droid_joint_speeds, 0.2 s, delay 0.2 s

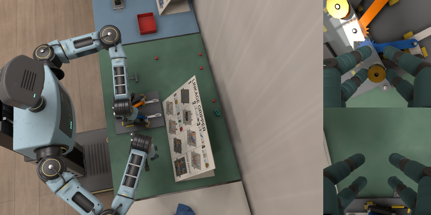R joints 74 56 -80 121 -100 92 65, 403 -191 110, 0 -2 -100, -100 1 0, 30, tips 18 -23 131, 19 23 131, -19 23 131, -19 -23 131. L joints 91 17 -107 111 -100 84 67, 365 32 67, 9 17 -98, 88 -48 0, 14, tips 19 15 131, 19 -14 130, -19 -19 132, -19 18 131. Torso joints 705. Base. Camera 444 -463 1371, 5 36 -93, 98 -18 -2

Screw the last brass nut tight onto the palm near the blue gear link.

[0.00, 0.00, 0.00, 0.00, 0.00, 0.00, 0.00, 0.73, 0.000, 0.000, 0.000, 0.000, 0.000, 0.000, 0.000, 0.000, 0.000, 0.000, 0.000, 0.000, 0.08, 0.11, -0.08, 0.16, -0.18, -0.31, -1.45, 0.87, 0.000, 0.000, 0.000, 0.000, 0.000, 0.000, 0.000, 0.005, -0.003, 0.000, -0.007, -0.002, 0.000, 0.000, 0.000, 0.00]
